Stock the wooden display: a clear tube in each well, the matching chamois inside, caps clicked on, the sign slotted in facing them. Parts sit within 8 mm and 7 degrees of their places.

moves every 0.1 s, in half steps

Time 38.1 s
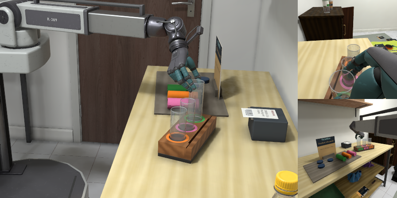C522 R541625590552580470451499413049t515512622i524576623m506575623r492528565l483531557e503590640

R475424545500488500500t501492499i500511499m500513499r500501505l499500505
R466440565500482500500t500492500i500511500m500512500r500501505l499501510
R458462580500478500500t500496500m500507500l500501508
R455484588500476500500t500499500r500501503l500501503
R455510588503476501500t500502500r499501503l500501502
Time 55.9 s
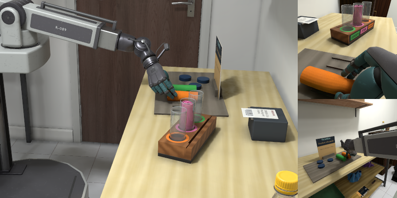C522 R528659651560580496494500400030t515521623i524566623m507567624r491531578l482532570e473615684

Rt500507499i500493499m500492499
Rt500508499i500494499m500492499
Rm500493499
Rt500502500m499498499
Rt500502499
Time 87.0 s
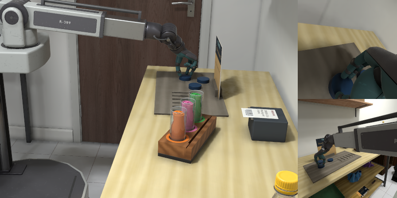C522 R545661718497600503587501550032t515521621i523562621m507574623r492528565l483531557e499607699

R501498497l501500500
hold
hold
Rt500507498i500502500m500493498r499500500l500500501
Rt500498500i501512501m501502499r499500503l500500506
Rt500487501i501523501m501512500r499502510l500501510
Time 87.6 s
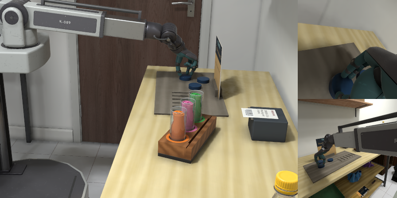C522 R545661718497600503587501550034t515521621i523566622m506574623r492528565l483531558e499607699

Rt500486501i500522500m500516500l500501508
Rt500486500i500516499r500501505
Rm500506500r500501503l500501502
Rr500501503l500501502
Rl500501502
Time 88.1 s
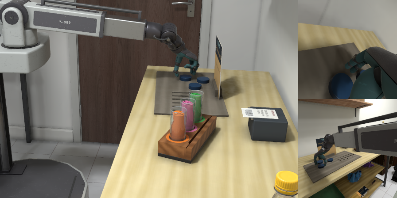C522 R545661718497600503587501550070t515505622i524590622m506590623r492531577l482532567e499607699

Rr500501502l500500504
hold
Rl500500502
Rl500500501
R503498497
R505498496
R503498497
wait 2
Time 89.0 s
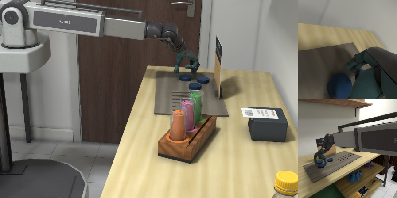C522 R545660718497600503587501550070t515505622i524590622m506590623r492532578l482532570e500607699

hold
R504510499t500502501i500492501m500497500
R504520499500498500500t500504501i500490501m500495500
R504518499t500504500
R502512499t500503500m500495500
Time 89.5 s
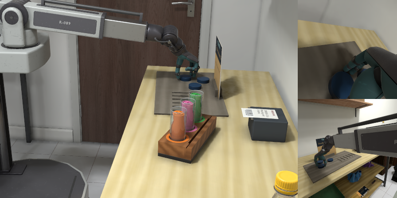C522 R546663718498600503586501551059t515509622i524581623m506585623r492532578l482532570e500609698

Rt500502500i500498500m500495500
Rt500503500m500495500
Rt500504500m500495500
Rt499505500i500499500m500495500
Rt499504500m500494500
Rt500499500m500500499
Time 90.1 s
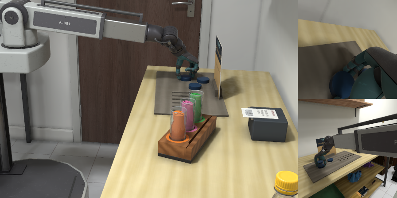C522 R546664718498600502586501551052t515512622i524579623m506579623r492532578l482532570e500610698

hold
Ri500498500
hold
Rm500501501
hold
Rt500502500i500497500
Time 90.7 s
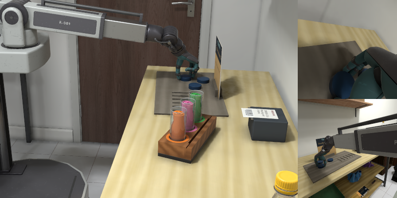C522 R546664718498600502586501551053t515511622i524578623m506580623r492532578l482532570e500610698

Rt500509499i500494499m500496499r500499499
Rt501516497i499491499m500492498r500499496l501499497
Rt502523495i499488498m500490497l502499496
Rt502525494i498486498m499489497r500499496
Rt502525494i498485498m499488497r500499496l502500496
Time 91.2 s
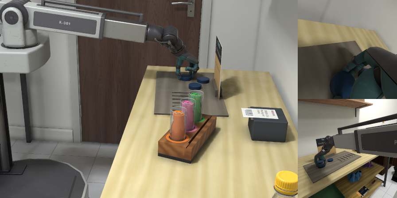C522 R546664718498600502586501551048t515514622i524577623m506578622r492531575l483531566e500610698

Ri498484498r500499496l501499496
Rr500499496l501499496
Rr500499496l501499496
Rr500499496
R501498497r500499496l501500498
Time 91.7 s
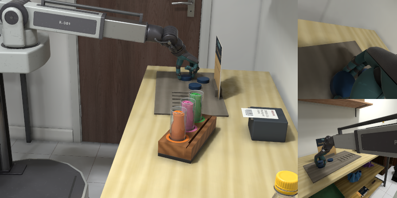C522 R546664718498600502586501551048t515515622i524577623m506578622r492529569l484530560e500610698

R499480490r500499496l500501498
R498460475502502499500
R493442445502506499500r500500496l500501499
R489434415502512499500
R486434393504520499500
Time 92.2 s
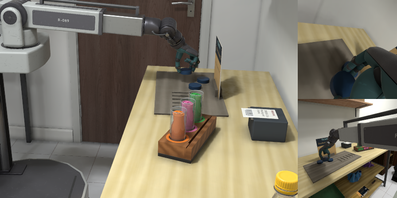C522 R544651704499600504589499545048t515515622i524577623m506578622r492528565l483531557e498600690

R484438383506526500500
R485442378508530499500
R484448376508534499500
R483452374506536500500
R483456373506534498500
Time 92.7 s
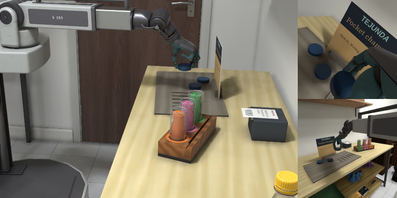C522 R540636672502599511599496517048t515515622i524577623m506578622r492528565l483531557e489589666

R485458372506534498500
R485462372506536500500
R485464372506536500500
R482466371506534498500
R483468368506534498500t501524494m501489498r499501498
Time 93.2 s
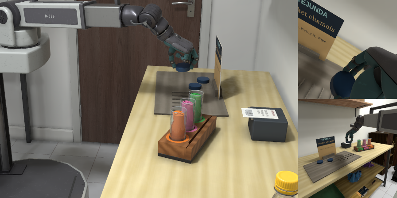C522 R535626637508598517599495485048t515515622i524577623m506578622r492528565l483531557e482581643

R484472370506536500500
R484476370508536499500
R484478370508534497500
R483480368506534498500
R483482368506536500500
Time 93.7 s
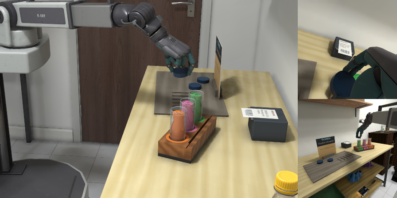C522 R531620603515597520589496454048t514515622i524577623m507579623r492529565l483531557e477576619

R483486368506536500500
R483490368506534500500
R483494368506534498500
R483498368506534498500
R484506370504532501500
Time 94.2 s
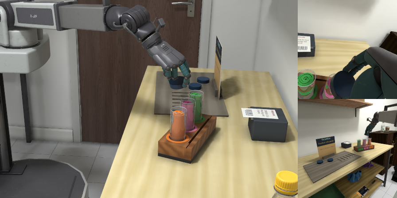C522 R526617567523595522570499429048t514515622i524577623m507579623r492529565l483531557e475573594

R486512376504526501500
R489518391502518499500
R490524410500510500500
R495528444
R498528471500502500500
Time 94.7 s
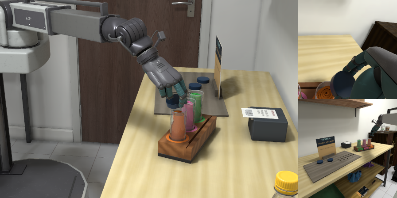C522 R523623544525595521562501421048t514515622i524577623m507579623r492529565l483531557e474577573

R501518491t503524494m499488497r500500498l501500500
hold
hold
hold
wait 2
R503498503
